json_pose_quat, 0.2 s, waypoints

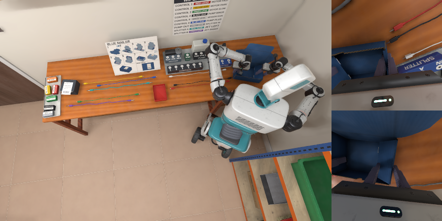R 521 -36 862, 14 16 -98, 25 -96 -12, 50. L 466 164 831, 17 5 -98, -26 97 0, 9. Base. Camera -551 351 2217, 28 14 -95, 44 -90 0
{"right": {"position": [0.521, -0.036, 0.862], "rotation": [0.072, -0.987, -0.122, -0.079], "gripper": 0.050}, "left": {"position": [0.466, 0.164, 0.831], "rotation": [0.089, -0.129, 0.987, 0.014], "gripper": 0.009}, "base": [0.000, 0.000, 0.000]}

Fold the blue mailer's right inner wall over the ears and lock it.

{"right": {"position": [0.522, -0.036, 0.862], "rotation": [0.073, -0.987, -0.122, -0.079]}, "left": {"position": [0.466, 0.163, 0.826], "rotation": [0.088, -0.137, 0.987, 0.013], "gripper": 0.000}, "base": [0.000, 0.000, -0.001]}
